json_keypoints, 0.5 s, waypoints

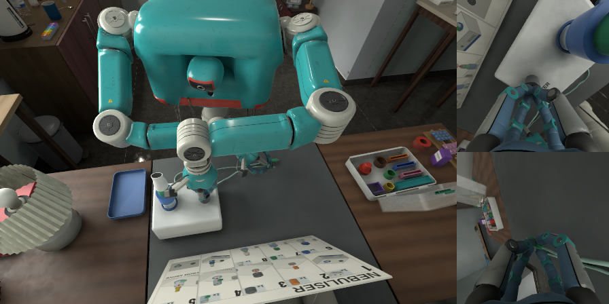R 302 209 64, 3 75 -67, -72 -45 -53, 8, tips 0 -6 123, 16 0 122, 0 16 122, -7 0 123. L 449 22 129, 1 1 -100, 10 -99 -1, 0, tips 0 6 124, 8 0 124, 0 -6 124, -7 0 125. Base. Camera 738 112 696, -60 -4 -80, -8 100 0
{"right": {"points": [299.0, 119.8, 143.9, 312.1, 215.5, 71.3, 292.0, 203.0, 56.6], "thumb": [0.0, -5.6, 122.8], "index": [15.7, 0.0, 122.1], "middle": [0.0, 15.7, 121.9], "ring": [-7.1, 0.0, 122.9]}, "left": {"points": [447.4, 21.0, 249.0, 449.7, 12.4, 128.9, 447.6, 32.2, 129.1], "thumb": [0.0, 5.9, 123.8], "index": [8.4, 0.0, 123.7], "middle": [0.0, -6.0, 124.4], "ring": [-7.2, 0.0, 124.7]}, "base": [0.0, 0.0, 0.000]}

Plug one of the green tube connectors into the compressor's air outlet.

{"right": {"points": [273.6, 67.8, 147.5, 316.3, 152.3, 73.1, 299.5, 149.1, 62.6], "thumb": [0.0, 0.9, 119.1], "index": [9.9, 0.0, 119.5], "middle": [0.0, 9.7, 119.2], "ring": [1.2, 0.0, 117.9]}, "left": {"points": [446.8, 21.9, 232.4, 449.0, 13.4, 112.3, 447.0, 33.2, 112.5], "thumb": [0.0, 1.9, 120.6], "index": [1.6, 0.0, 120.1], "middle": [0.0, 1.6, 120.5], "ring": [-0.3, 0.0, 120.8]}, "base": [0.2, 0.0, 0.000]}
